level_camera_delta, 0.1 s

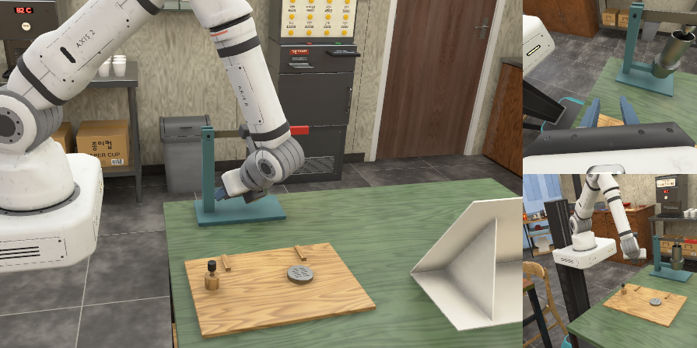R -56 482 965, -45 63 63, 80 -2 60, 36. Base. Camera 1465, 1 41 91, 100 -3 0

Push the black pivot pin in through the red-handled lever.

R494517461501520501500 B500500500
